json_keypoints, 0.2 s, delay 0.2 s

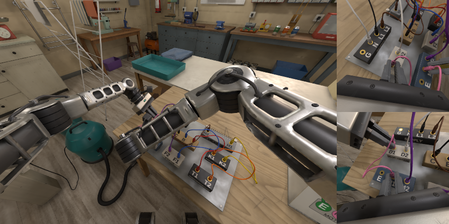R 405 87 861, 68 -8 -73, -12 -99 0, 11. L 517 62 861, -24 -63 -74, -93 36 0, 11. Base. Head 0 45. Camera 120 0 1294, 71 0 -71, 0 -100 0
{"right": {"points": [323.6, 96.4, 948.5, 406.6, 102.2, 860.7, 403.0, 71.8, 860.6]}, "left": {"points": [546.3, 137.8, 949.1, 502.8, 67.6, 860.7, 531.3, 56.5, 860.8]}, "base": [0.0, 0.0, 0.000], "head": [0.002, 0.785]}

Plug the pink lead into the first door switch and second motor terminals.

{"right": {"points": [324.9, 95.7, 932.6, 405.9, 96.9, 843.6, 403.8, 77.0, 843.6]}, "left": {"points": [546.2, 137.1, 931.1, 507.3, 65.7, 842.3, 525.9, 58.4, 842.2]}, "base": [-0.1, -0.1, 0.000]}
